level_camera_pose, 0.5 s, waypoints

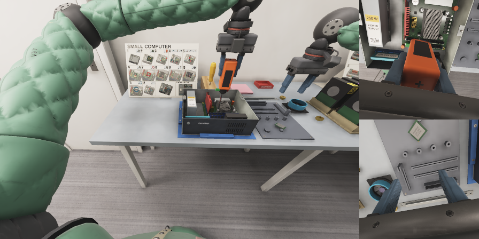R 467 241 454, 0 100 0, -100 0 3, 66. L 180 170 455, 1 100 0, 99 -1 -15, 42. Base. Camera 394, 0 67 75, 100 0 0
R617560364500600500400500503066 L545542364501600500599499485042 B500500500

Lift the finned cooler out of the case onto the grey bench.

R617560364499600500400499503066 L545544364501600499599499486032
